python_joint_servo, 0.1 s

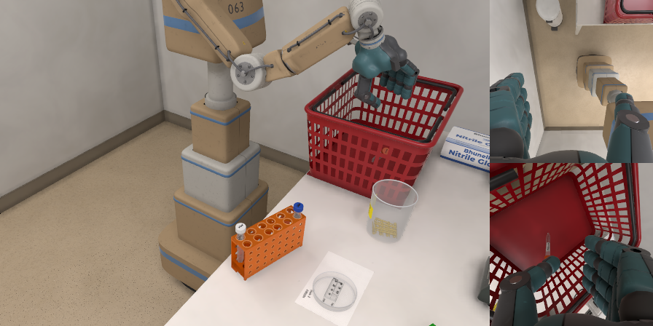R joints 48 12 85 40 -108 -33, 642 -88 1155, 22 44 -87, 45 75 49, 42, tips 0 -34 181, 43 34 184, 14 34 184, -14 34 184, -43 34 184. L joints 26 133 127 -40 87 -56, 281 339 1387, 0 0 -100, 0 -100 0, 156, tips 0 97 180, 43 -93 183, 14 -93 183, -14 -93 183, -43 -93 183. Torso joints 666. Camera 882 -1159 1617, -45 69 -57, 83 56 2
right.servo_j([0.834, 0.206, 1.484, 0.704, -1.883, -0.571])
right.gripper.move(0.042)
right.move_thumb(0.000, -0.034, 0.181)
right.move_index(0.043, 0.034, 0.184)
right.move_middle(0.014, 0.034, 0.184)
right.move_ring(-0.014, 0.034, 0.184)
right.move_little(-0.043, 0.034, 0.184)
left.servo_j([0.453, 2.325, 2.223, -0.703, 1.512, -0.984])
left.gripper.move(0.156)
left.move_thumb(0.000, 0.097, 0.180)
left.move_index(0.043, -0.093, 0.183)
left.move_middle(0.014, -0.093, 0.183)
left.move_ring(-0.014, -0.093, 0.183)
left.move_little(-0.043, -0.093, 0.183)
torso.move(0.666)

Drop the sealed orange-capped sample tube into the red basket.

right.servo_j([0.848, 0.287, 1.545, 0.841, -1.887, -0.537])
right.gripper.move(0.077)
right.move_thumb(0.000, -0.055, 0.181)
right.move_index(0.043, 0.052, 0.184)
right.move_middle(0.014, 0.052, 0.184)
right.move_ring(-0.014, 0.052, 0.184)
right.move_little(-0.043, 0.052, 0.184)
left.servo_j([0.453, 2.324, 2.222, -0.705, 1.513, -0.984])
